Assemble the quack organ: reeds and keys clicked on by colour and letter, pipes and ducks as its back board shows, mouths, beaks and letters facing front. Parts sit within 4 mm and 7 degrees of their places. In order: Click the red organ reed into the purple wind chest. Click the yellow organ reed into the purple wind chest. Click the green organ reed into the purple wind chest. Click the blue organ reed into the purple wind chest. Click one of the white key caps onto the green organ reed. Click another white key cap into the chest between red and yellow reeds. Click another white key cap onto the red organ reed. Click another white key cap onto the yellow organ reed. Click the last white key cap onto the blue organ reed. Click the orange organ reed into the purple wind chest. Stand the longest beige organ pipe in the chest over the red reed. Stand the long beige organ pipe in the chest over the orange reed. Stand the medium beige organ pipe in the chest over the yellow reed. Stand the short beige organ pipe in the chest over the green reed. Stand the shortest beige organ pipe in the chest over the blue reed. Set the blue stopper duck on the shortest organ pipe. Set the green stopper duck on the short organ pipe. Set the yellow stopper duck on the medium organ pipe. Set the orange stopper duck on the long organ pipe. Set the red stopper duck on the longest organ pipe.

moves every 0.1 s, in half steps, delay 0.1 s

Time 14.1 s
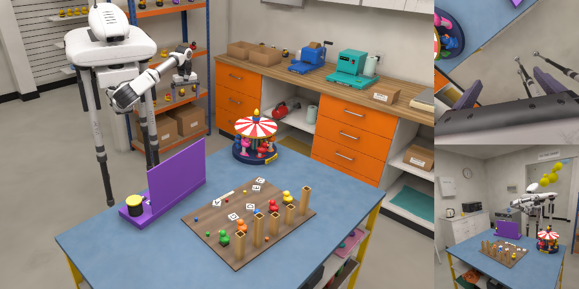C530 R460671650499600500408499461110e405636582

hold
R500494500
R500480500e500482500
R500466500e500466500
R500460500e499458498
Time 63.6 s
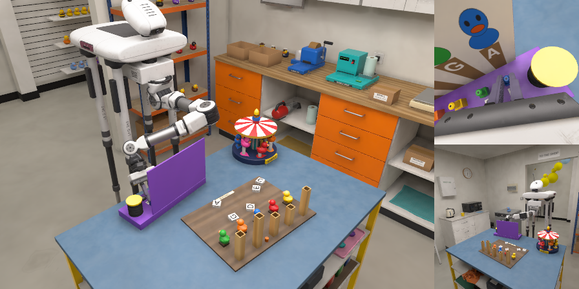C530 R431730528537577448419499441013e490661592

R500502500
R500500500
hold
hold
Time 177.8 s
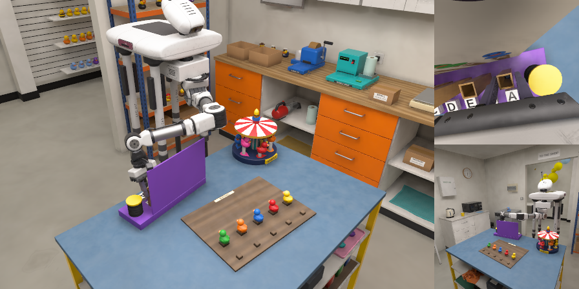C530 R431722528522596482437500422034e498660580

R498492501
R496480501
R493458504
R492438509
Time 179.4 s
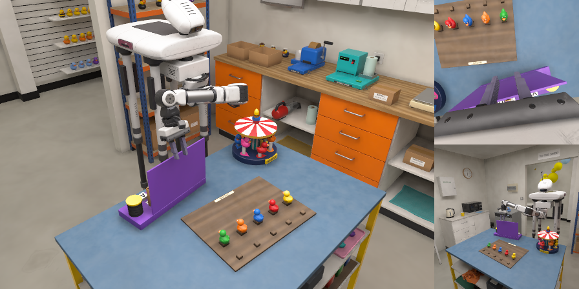C530 R468678529519596480430499428036e522640596

R623540480499506498500e564530546
R622548481499506498500e557532544
R619556479502506499500e549536540
R614560477500506500500
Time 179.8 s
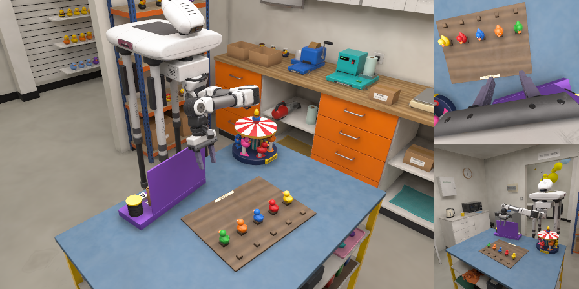C530 R494686525519596479427499432053e535646606

R608568477500506500500
R606576477499506498500
R601582476e525546522
R595586474500504500500e517544514
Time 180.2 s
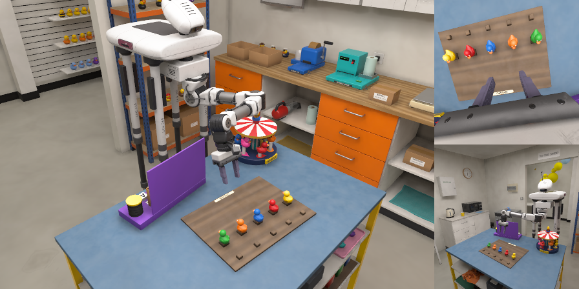C530 R516701520518596478424499435053e543656612

R588590472e511546507
R580592474e507550502
R562580477498500499500e502542499
R541562484
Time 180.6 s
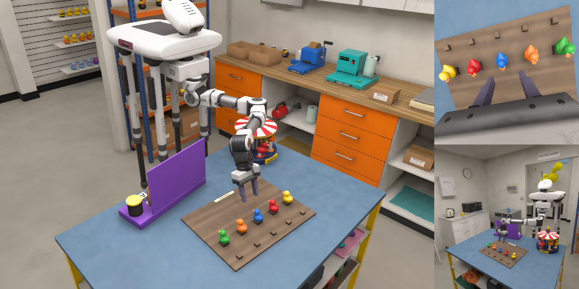C530 R534720514517596478423499436053e546665614

R522536489
R508512493
R501504498
hold
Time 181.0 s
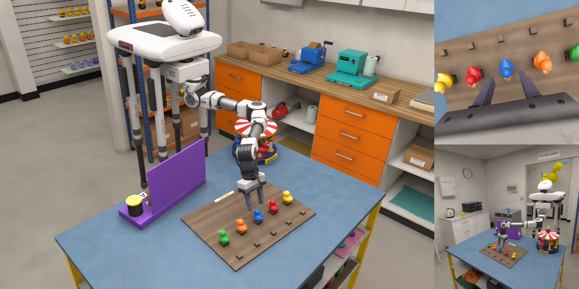C530 R538727512517596477423499436053e546670613

hold
R507530494e498504494
R511556488
R511562486
R507548489500502500478
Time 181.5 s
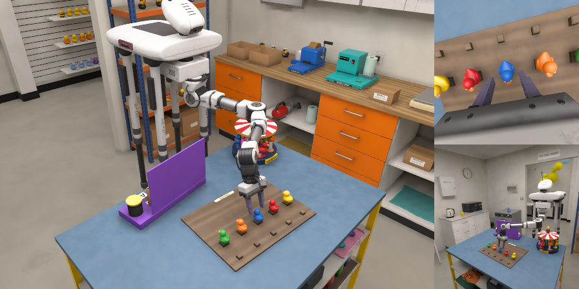C530 R539732511518596477423499436053e545672612

R506526492
R501512498500500500500
hold
hold
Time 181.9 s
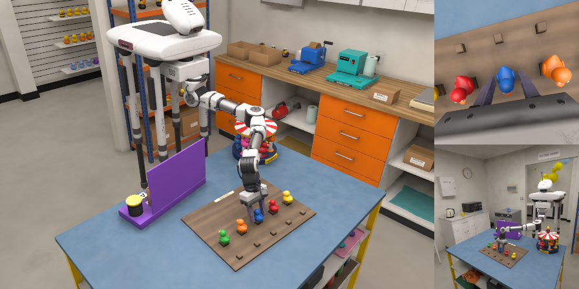C530 R540739509517596477423499436043e544676611

hold
hold
R502500499500500500493
R502500499500500500504
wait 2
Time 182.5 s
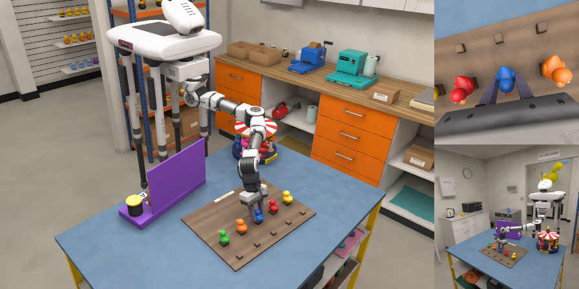C530 R540739509517596477423499436036e544676611

R500490500
R498476501
R494448502
R488422501e502458499
R471396502500498500500e497440497
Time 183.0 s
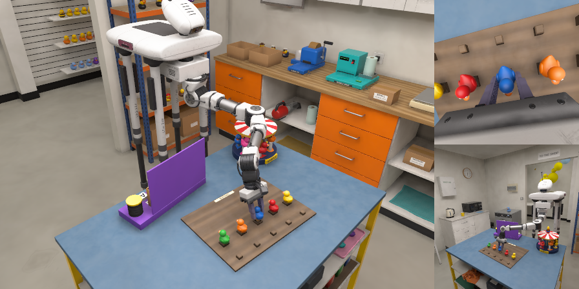C530 R540734509517596477423499436036e544674611

R453384503e490434488
R433386505502496499500e483440484
R421392507e478442482
R407402509501494502500e475448480
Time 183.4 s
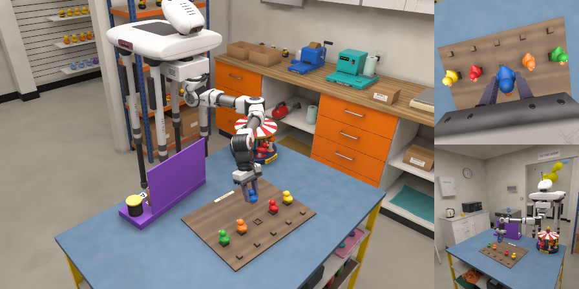C530 R531711510518596478424499435036e542662610

R401410510501494502500e470450477
R393418513500494500500
R390426516500494500500
R384432517500494500500
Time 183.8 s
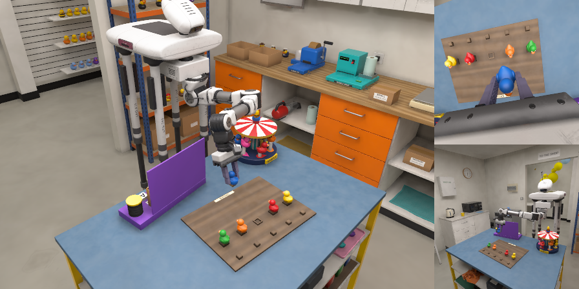C530 R511692512519596479426499432036e537651606

R380438519500494500500e452458470
R377446520500494500500e445458468
R376454524500494500500e440464466
R374462525501494502500e437472464
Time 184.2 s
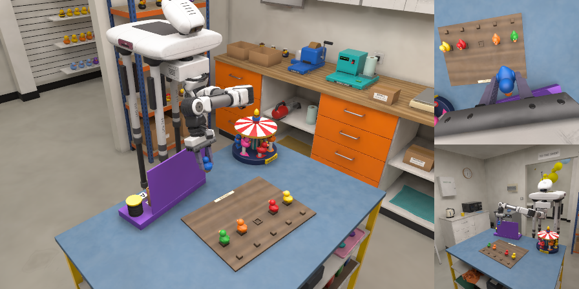C530 R487679517520596479429500429036e527643599

R372470525501494502500e433476463
R371480528500494500500e429480463
R371492530500494500500e425486464
R372508532500494500500e425496466
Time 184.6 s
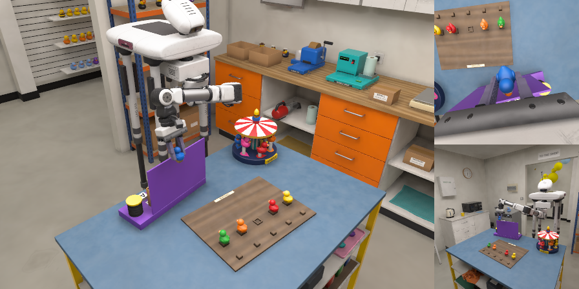C530 R460673522521596481433500426036e513637592

R377530530500494500500e428506467
R395562525500496500500e440522468
R420590517501496502500e458538471
R458614506e487554477
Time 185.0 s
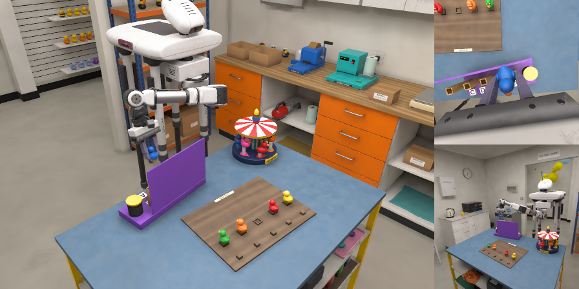C530 R436679528522596482436500423036e498638585

R491624497e508562483
R508608493500500500500e514552490
R508580493e511538495
R507544496
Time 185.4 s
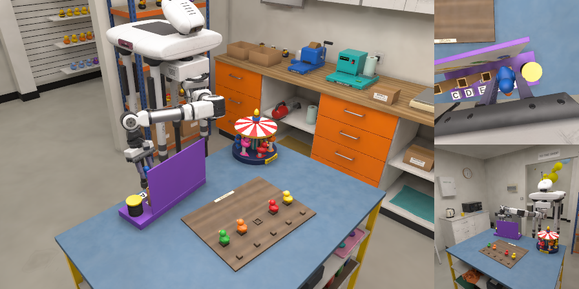C530 R431702529522596483437500422036e497650581

R504522499
hold
hold
hold
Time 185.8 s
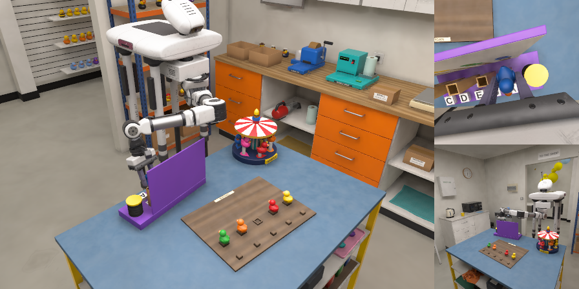C530 R432708528522596482437500422036e498653581

hold
R499508498
R499518498
R500522500
R500520500
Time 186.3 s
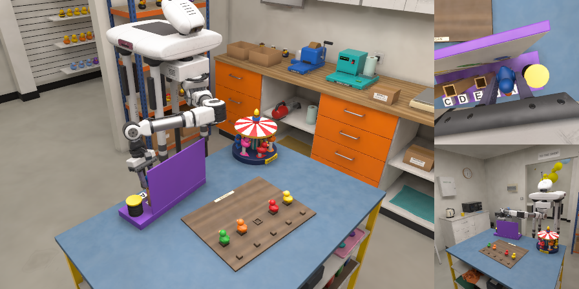C530 R431711528522596482437500422036e498654581

R500516500
R500510500
R500504500
hold
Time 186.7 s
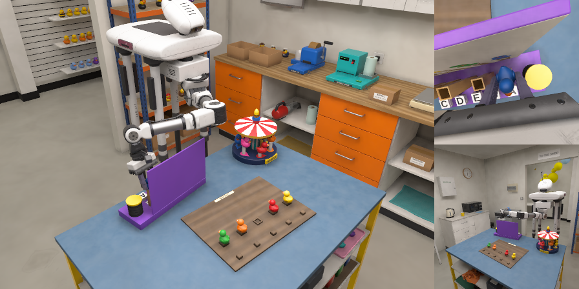C530 R431713528522596482437500422036e498656580

hold
R500500500500500500510
hold
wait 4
R498496501
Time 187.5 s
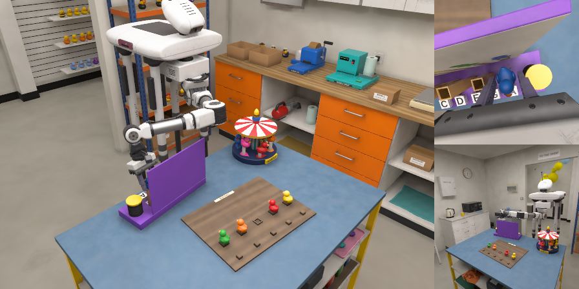C530 R431713528522596482437500422046e498656580

R499486502
R495464504
R493438506e495466506
R495412504500502500500e492450509
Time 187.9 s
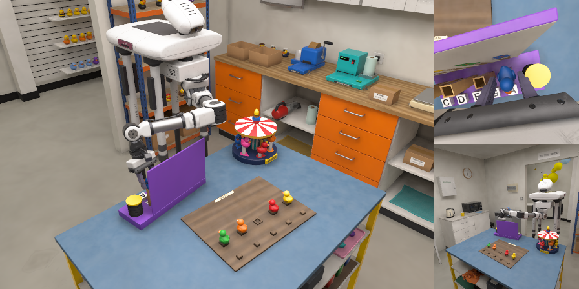C530 R431710529522596482437500422046e498654581

R504388501e496442514
R524382491499504498500e503444518
R553388474499506498500e517450522
R581418457499508498507e532466524
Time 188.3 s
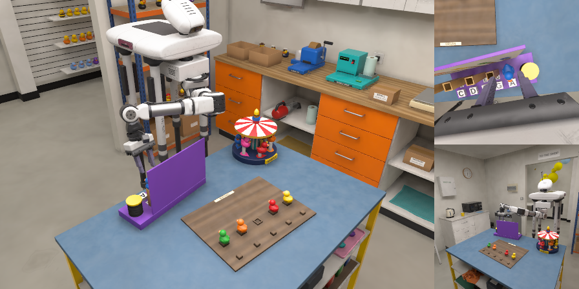C530 R432689528522596481435500424046e497643583

R603456445497508497500e544486522
R615496437497508497500e552506520
R618524434497510497500e555518517
R616546434497510497500e552528514
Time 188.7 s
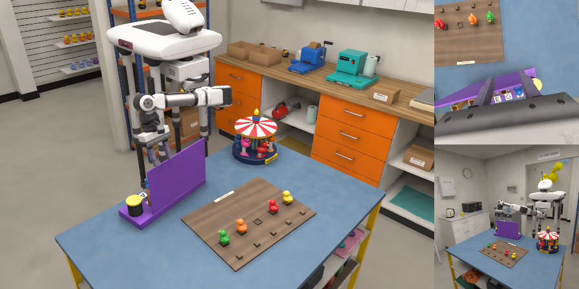C530 R452678518522595479431500427053e505639588

R611558438497508497500e545534512
R604568442497508497500e540542509
R599574441497508497500e533544507
R594584443497508497500e525548501
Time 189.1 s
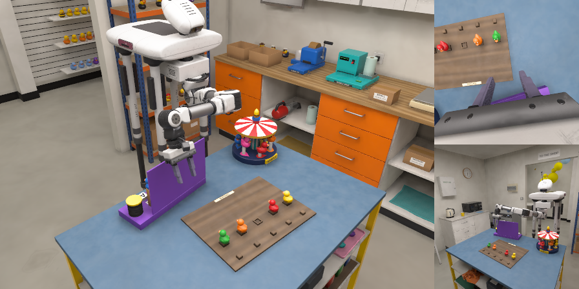C530 R475689505522594476427500432053e515646590

R588592445497508497500e521554502
R580598447497508497500e514558498
R570604448e499558490
R555600454498502501500e493554490
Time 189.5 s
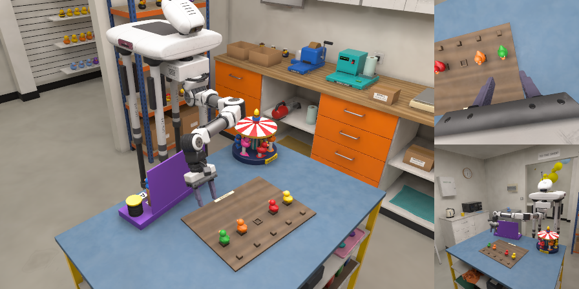C530 R493708493523594473423500436053e519657590

R539584463
R524556474
R509530487
R503512495
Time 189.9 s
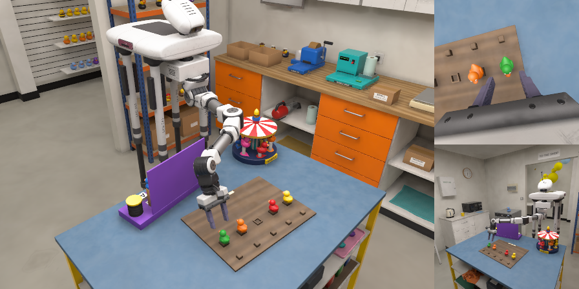C530 R502725485522594472422500437053e517667587

hold
hold
hold
hold
R508528491
